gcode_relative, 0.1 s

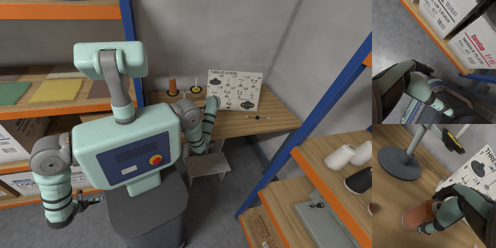R 308 -555 851, 0 0 -100, 88 -48 0, 63, tips 12 2 105, 18 77 105, 3 77 105. L 195 261 505, 6 -90 -43, -42 -42 81, 81, tips 13 10 103, 18 -89 104, 3 -89 105. Base. Camera -426 37 1657, 61 -36 -70, -46 -89 6

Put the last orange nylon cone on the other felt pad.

T1 G91 G1 X0.0 Y0.0 Z0.0 A0.0 B0.0 C0.0 S56.4
T1 M100 (thumb) 0.1 3.9 0.0
T1 M100 (index) 0.0 -5.1 0.0
T1 M100 (middle) 0.0 -4.9 -0.1
